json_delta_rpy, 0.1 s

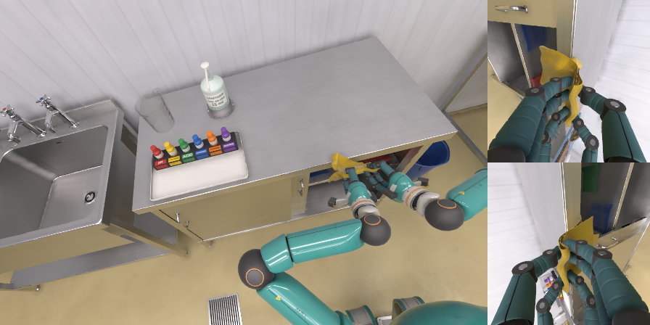R 568 23 941, 85 20 -49, -50 0 -86, 0, tips 0 -14 146, 12 0 146, -12 2 147. L 568 96 942, 84 -19 -50, 51 1 86, 0, tips 0 16 146, 12 -1 147, -12 -1 147. Base. Camera 260 365 1665, 53 6 -85, -17 -97 -18

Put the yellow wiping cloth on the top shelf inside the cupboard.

{"right": {"position": {"x": -0.5, "y": -6.2, "z": -12.5}}, "left": {"position": {"x": -0.8, "y": -6.7, "z": -12.0}, "rotation": {"roll": 0.0, "pitch": 0.8, "yaw": 0.0}}}
